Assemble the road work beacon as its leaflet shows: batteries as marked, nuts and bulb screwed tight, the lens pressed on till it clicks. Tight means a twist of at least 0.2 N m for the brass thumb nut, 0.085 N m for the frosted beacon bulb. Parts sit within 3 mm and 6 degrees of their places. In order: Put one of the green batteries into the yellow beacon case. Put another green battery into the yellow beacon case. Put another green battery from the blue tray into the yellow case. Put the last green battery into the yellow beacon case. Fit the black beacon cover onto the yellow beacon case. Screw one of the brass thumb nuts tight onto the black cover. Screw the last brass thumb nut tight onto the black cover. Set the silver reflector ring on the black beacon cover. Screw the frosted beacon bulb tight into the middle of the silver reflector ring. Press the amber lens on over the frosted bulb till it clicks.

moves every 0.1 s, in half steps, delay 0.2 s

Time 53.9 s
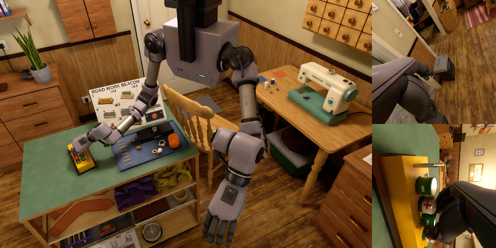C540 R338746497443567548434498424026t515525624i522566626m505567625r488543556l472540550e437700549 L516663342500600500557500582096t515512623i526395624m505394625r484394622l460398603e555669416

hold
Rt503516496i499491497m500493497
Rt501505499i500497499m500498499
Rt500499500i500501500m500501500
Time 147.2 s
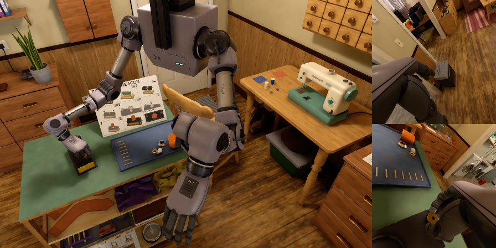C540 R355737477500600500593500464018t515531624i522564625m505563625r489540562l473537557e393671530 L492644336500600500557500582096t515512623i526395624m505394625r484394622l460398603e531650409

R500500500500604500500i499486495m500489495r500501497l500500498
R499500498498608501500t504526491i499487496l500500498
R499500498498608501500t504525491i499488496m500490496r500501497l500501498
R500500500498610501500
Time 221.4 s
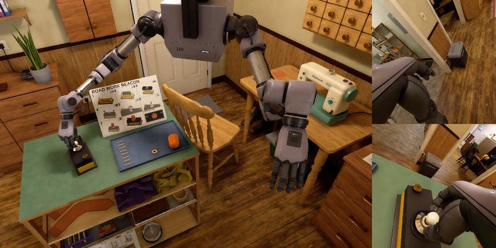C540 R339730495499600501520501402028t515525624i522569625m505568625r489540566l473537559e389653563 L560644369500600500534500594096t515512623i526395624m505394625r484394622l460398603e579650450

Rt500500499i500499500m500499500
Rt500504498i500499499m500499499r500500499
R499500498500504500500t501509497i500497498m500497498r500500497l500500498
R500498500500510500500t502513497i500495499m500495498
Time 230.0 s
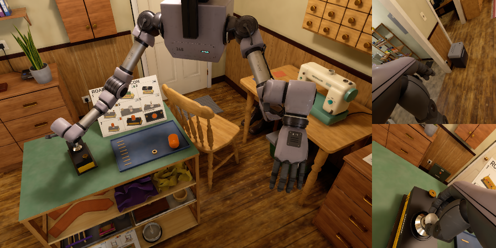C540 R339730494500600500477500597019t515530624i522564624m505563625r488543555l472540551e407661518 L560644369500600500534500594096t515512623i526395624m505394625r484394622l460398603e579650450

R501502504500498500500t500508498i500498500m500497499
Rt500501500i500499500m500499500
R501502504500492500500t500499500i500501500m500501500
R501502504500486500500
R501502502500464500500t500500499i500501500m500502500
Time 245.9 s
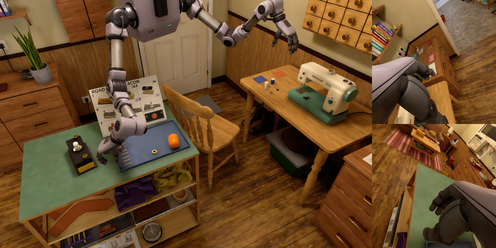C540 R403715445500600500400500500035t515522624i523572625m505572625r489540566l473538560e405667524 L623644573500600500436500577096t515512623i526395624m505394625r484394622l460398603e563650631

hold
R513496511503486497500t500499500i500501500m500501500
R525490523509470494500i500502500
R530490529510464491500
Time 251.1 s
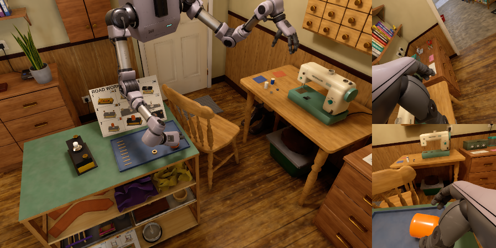C540 R471741509489576564599500517069t515505624i524589625m505589625r489540566l473538560e420675537 L623644573500600500436500577096t515512623i526395624m505394625r484394622l460398603e563650630

hold
R501520504500500500500
R500538508
R499544511
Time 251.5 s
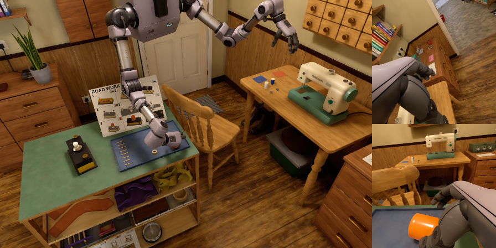C540 R471741509488577563598500518069t515505624i524589625m505589625r489540566l473538560e421674537 L623644573500600500436500577096t515512623i526395624m505394625r484394622l460398603e563650630

R498540509
R500532506
R499522504t500502500i500498500m500498500
R501512502t500505500i499495500m500495500
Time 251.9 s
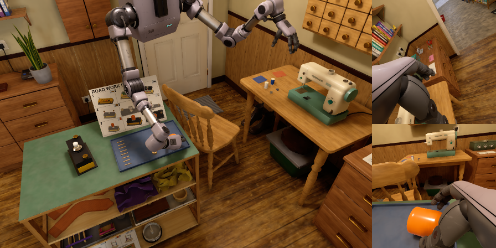C540 R471750511488576564598500518069t515505624i524589625m505589625r489540566l473538560e425673535 L623644573500600500436500577096t515512623i526395624m505394625r484394622l460398603e563650630

Rt500505500
R500500500t500505500i499495500m500495500
Rt500505500i500495500m500495500
Rt500505500i500495500m500495500
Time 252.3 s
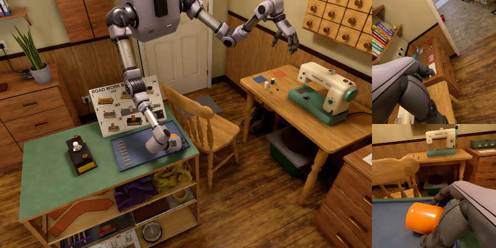C540 R471752511488577563598500518060t515509624i524584625m505584625r489540566l473538560e426672534 L623644573500600500436500577096t515512623i526395624m505394625r484394622l460398603e563650630

Rt500499500i500495500m500495500
Rt500504500i500498500m500499500
Rt501513499i500495500m500496499r500501498l500500498
Rt502523497i499493499m500493498r500500497
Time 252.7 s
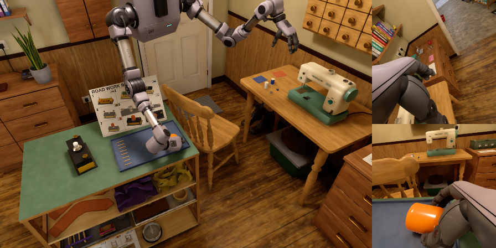C540 R471752511488577563598500518055t515510624i523580625m505580625r489540566l473538560e426672534 L623644573500600500436500577096t515512623i526395624m505394625r484394622l460398603e563650630

Rt502523497i499490499m500491498r500500497l500500497
Rt501523496i499488498m500489497r500500497
Ri499487498m500488497r500500497l500500498
R500498500r500500497l500500498
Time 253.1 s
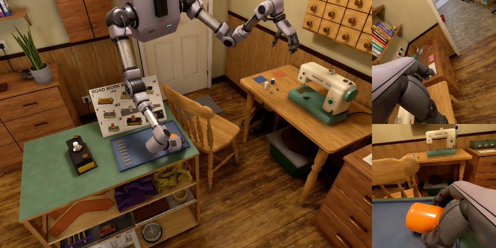C540 R471752511488577563598500518052t515514624i524581625m505580625r489540563l473538557e426672534 L623644573500600500436500577096t515512623i526395624m505394625r484394622l460398603e563650630

R499482498m500489498r500500497l500500498
R498464499
R489456499496504499500t503523496i499488499r500501497l500501498
R479456499494510500500
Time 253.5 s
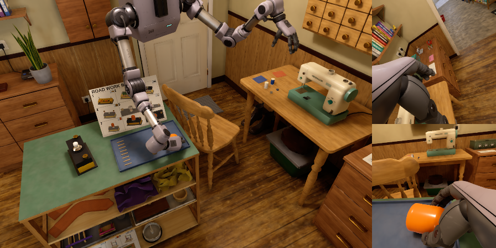C540 R471750511488577563598500518051t514513624i523580625m505580625r489540559l473538555e423674536 L623644573500600500436500577096t515512623i526395624m505394625r484394622l460398603e563650630

R467458498491516498500
R458464497487522499500r500501499l500501498
R447470495485526500500
R443476496483528498500
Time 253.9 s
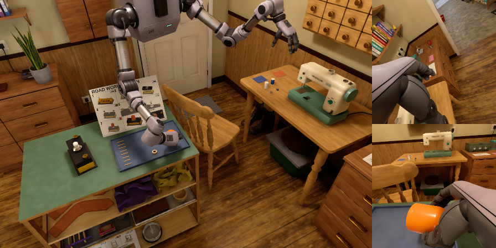C540 R466741510494580559599500510051t514514624i523580626m505580625r488541557l473539553e407679545 L623644573500600500436500577096t515512623i526395624m505394625r484394622l460398603e563650631

R443478496483528498500
R443478496484528500500
R443480496482528503500
R445482496482528503500
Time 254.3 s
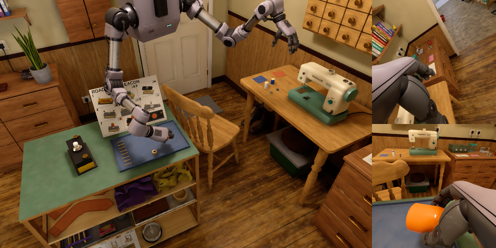C540 R455736509504587549600500490051t514514624i523580626m505580625r488542556l472539551e383677552 L623644573500600500436500577096t515512623i526395624m505394625r484394622l460398603e563650631

R443482496483528505500
R445482496483528505500
R445482496483528507500
R446482498483528507500
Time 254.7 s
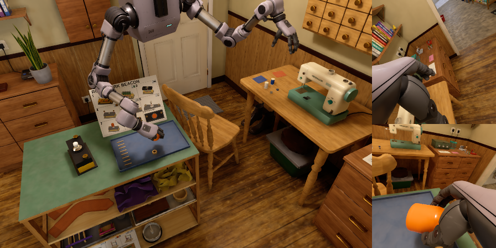C540 R444732507510593535596501471051t514514624i523580626m505580625r488542556l472539551e363668558 L623644573500600500436500577096t515512623i526395624m505394625r484394622l460398603e563650631

R445484496484528508500
R443484496484528508500
R445484496484528508500
R448484497484528510500
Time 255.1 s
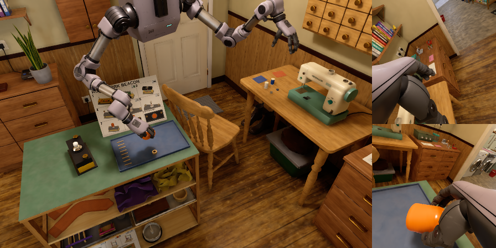C540 R432729506511597522588501452051t515514624i523580626m505580625r488542556l472539551e349657562 L623644573500600500436500577096t515512623i526395624m505394625r484394622l460398603e563650631

R448486497485528512500
R447486495487528512500
R447486495487528512500
R445486496487528514500
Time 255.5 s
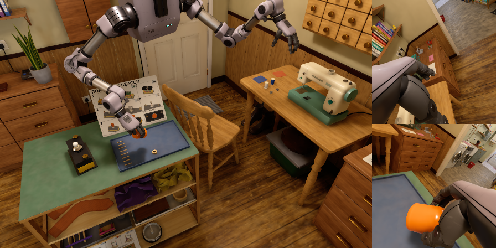C540 R421725505507599509576501435051t515514624i523580626m505580625r488542556l472539551e340647566 L623644573500600500436500577096t515512623i526395624m505394625r484394622l460398603e563650631

R447488495488528516500
R451490494488526516500
R468494496492518510500
hold
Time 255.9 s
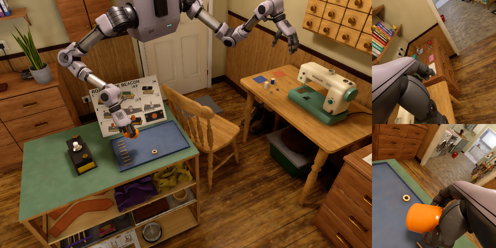C540 R410722503498600500562501421051t515514624i523580626m505580625r488542556l472539551e335639567 L623644573500600500436500577096t515512623i526395624m505394625r484394622l460398603e563650631

hold
hold
R479494497495512505500
R457490495491522513500
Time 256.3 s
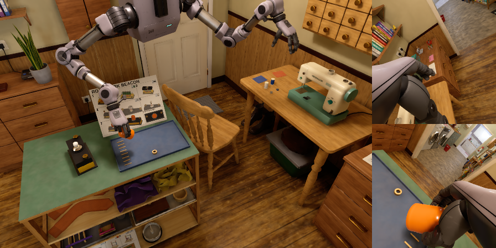C540 R407722503495600498557501418051t515514624i523580626m505580625r488542556l472539551e335639567 L623644573500600500436500577096t515512623i526395624m505394625r484394622l460398603e563650630

R447488493490528517500
R448488493492528517500t503522496r500501500l500501500
R448486493492528517500
R447486493494528518500
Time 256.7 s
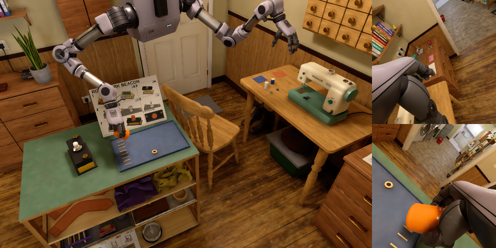C540 R399720502486599494544501410051t515514624i523580626m505580625r488542556l472539551e332633564 L623644573500600500436500577096t515512623i526395624m505394625r484394622l460398603e563650630

R448488493494528518500
R448488493495528520500
R448490493497528519500
R448490493499528519500
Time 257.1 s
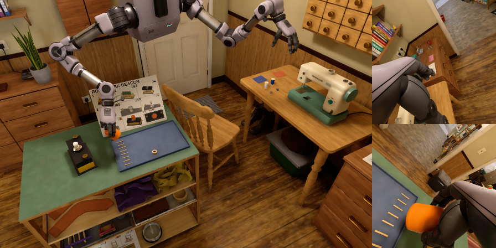C540 R387717500473596494525501403051t516514624i523580626m505580625r488543556l472540551e331630562 L623644573500600500436500577096t515512623i526395624m505394625r484394622l460398603e563650630

R446490489499528519500
R448490491499528521500
R448490491499528521500
R450490490501528520500
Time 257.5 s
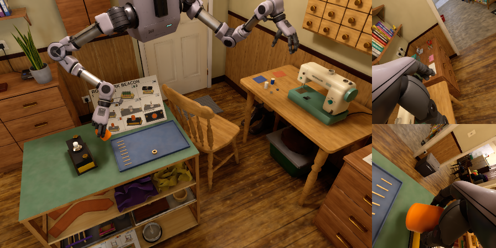C540 R376715499460591499505501400051t516514624i523580626m505580625r488543556l472540551e332629558 L623644573500600500436500577096t515512623i526395624m505394625r484394622l460398603e563650630

R447490489503528520500
R448492491503528518500
R448492491503528518500
R447492489505528519500
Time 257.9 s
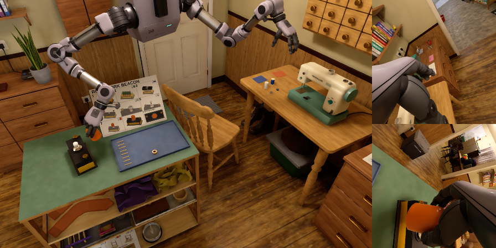C540 R365713497448585510484501401051t516514624i523580626m505580625r488543556l472540551e333629554 L623644573500600500436500577096t515512623i526395624m505394625r484394622l460398603e563650630

R447494487507528519500
R447496487507528519500
R445496488507528519500
R446498491508528516500
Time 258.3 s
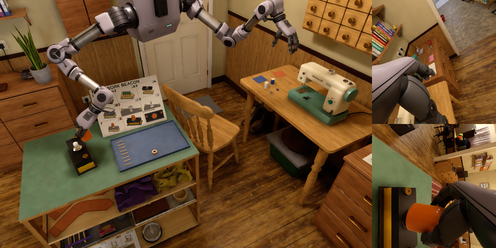C540 R353711495441577524464501407051t516514624i523580626m505580625r488543556l472540551e335630549 L623644573500600500436500577096t515512623i526395624m505394625r484394622l460398603e563650630

R452500490508524514500
R460508490507520513500t501522496
R472522495504514509500
R483530498503508505500
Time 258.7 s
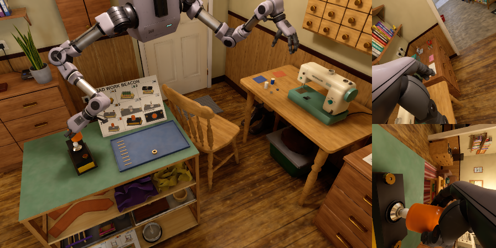C540 R342711494439569540447501415051t516514624i523580626m505580625r488543556l472540551e338636549 L623644573500600500436500577096t515512623i526395624m505394625r484394622l460398603e563650630

R492522500
R498510501
hold
hold
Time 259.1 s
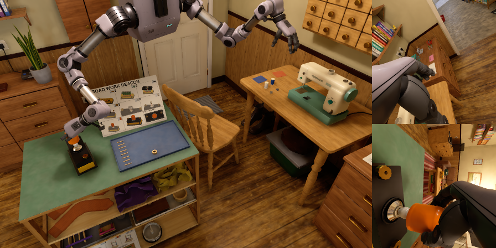C540 R339715494439566545442502419051t515514624i523580626m505580625r488543556l472540551e341644552 L623644573500600500436500577096t515512623i526395624m505394625r484394622l460398603e563650630

hold
hold
R500502500496500501500
R502506499494500500500
R502508499494500500500
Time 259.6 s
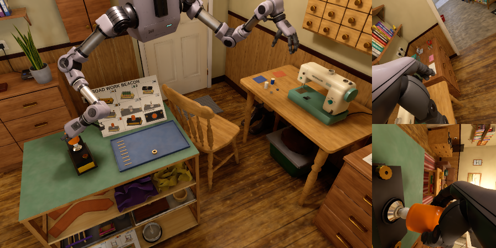C540 R339716494439566544442501418051t515514624i523580626m505580625r488543556l472540551e341645553 L623644573500600500436500577096t515512623i526395624m505394625r484394622l460398603e563650630

R502508499
hold
hold
hold
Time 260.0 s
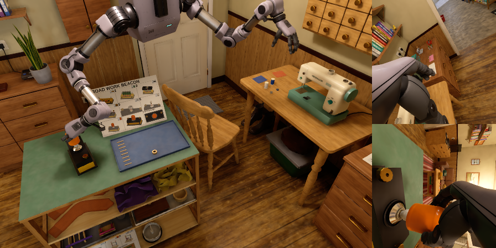C540 R340717494439567542442499418051t515514624i523580626m505580625r488543556l472540551e343647555 L623644573500600500436500577096t515512623i526395624m505394625r484394622l460398603e563650630

R500504500499500498500
R500508500
R498512501
R500516500
R500520500
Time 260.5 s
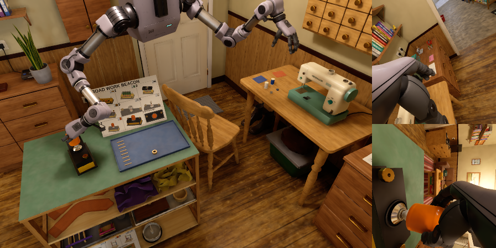C540 R340718493440568542442499418051t515514624i523580626m505580625r488543556l472540551e343648555 L623644573500600500436500577096t515512623i526395624m505394625r484394622l460398603e563650630

R500524500
R500524500
R500524500
R500524500
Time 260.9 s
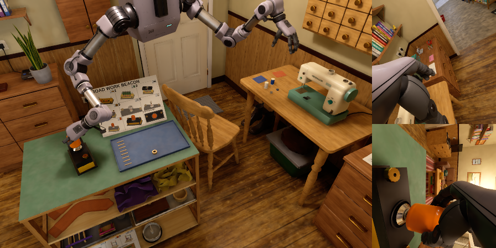C540 R339723493440568542442499418051t515513624i523580626m505580625r488543556l472540551e347653558 L623644573500600500436500577096t515512623i526395624m505394625r484394622l460398603e563650630

R500524500
R500524500
R500522500
R500514500
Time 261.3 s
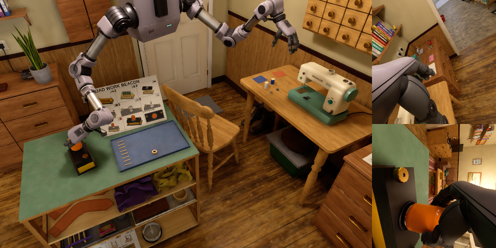C540 R340728493440568542442499418051t515513624i523580626m505580625r488543556l472540551e351658559 L623644573500600500436500577096t515512623i526395624m505394625r484394622l460398603e563650630

hold
hold
hold
hold
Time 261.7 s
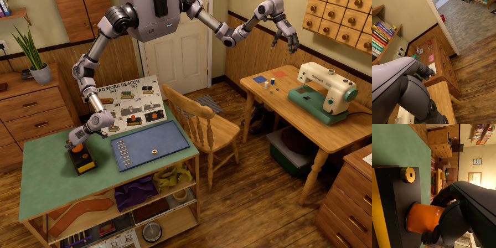C540 R340730493440568542442499418051t515513624i523580626m505580625r488543556l472540551e352659560 L623644573500600500436500577096t515512623i526395624m505394625r484394622l460398603e563650630

R500506500t502526495i499486498m500487497
R500510500t502534492i499482497m500483496
R501512502t503535492
R501516502t505535492
R499518504
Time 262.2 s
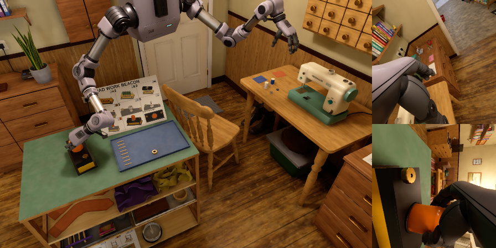C540 R340731493439568542442499418051t512514624i523579625m505580625r488543556l472540551e353660560 L623644573500600500436500577096t515512623i526395624m505394625r484394622l460398603e563650631

R499520504t509536491
R500520506t508536491
hold
hold
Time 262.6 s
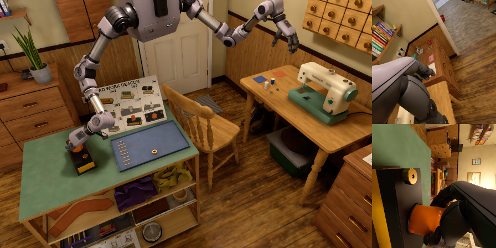C540 R340732493439567541442498418051t510512624i523578625m505578625r488543556l472540551e354662560 L623644573500600500436500577096t515512623i526395624m505394625r484394622l460398603e563650631

R500510506
R500506506
R500502506
R499496504
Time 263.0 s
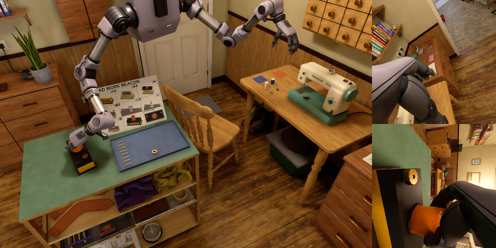C540 R340732493439568541442498418051t510512624i523578625m505578625r488543556l472540551e354661560 L623644573500600500436500577096t515512623i526395624m505394625r484394622l460398603e563650631

R499492504
R499490502t505535492i499482497m500483495
hold
R498492501
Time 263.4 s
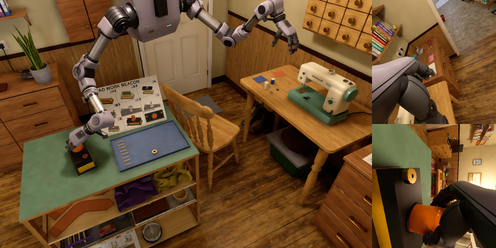C540 R340731493440568541443499418051t513514624i523580625m505580626r488543556l472540551e352660560 L623644573500600500436500577096t515512623i526395624m505394625r484394622l460398603e563650630

Rt502534491
hold
hold
R498496501
R498500501t500533491
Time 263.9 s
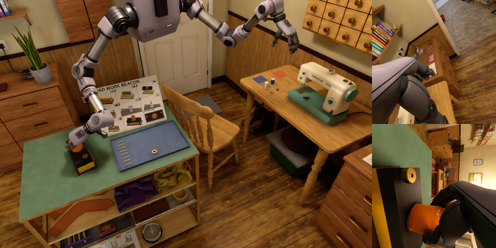C540 R340731493440569541443499418051t513514624i523580626m505580626r488543556l472540551e352659560 L623644573500600500436500577096t515512623i526395624m505394625r484394622l460398603e563650630

hold
hold
hold
R498498501500502500500t500517498i499490499m500490498
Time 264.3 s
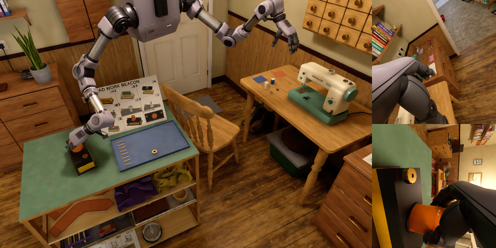C540 R340731493440568541442499418051t511514624i523580626m505580626r488543556l472540551e352660560 L623644573500600500436500577096t515512623i526395624m505394625r484394622l460398603e563650630

Rt501500500i500500501m500499500
Rt500499500i500501500m500501500
hold
Rt499500500i500501500m500501500
R498496501i500501500m500501500
R500474500t500496500i500504500m500505500
